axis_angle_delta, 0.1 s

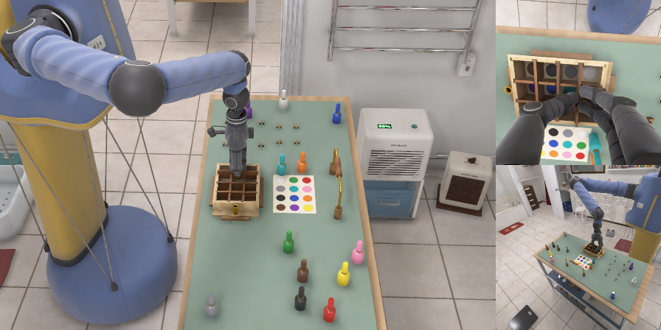R 631 -128 74, 1 -2 -100, -30 95 -2, 0, tips 0 -11 176, 15 11 178, -15 11 178. Base. Camera 1113 -1448 1309, -24 71 -66, 95 32 0

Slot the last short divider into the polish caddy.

position: 0.0 0.0 0.0; thumb: 0.0 0.6 -0.3; index: 0.0 -0.4 -0.2; middle: 0.0 -0.5 -0.2
base: 0.0 0.0 0.0
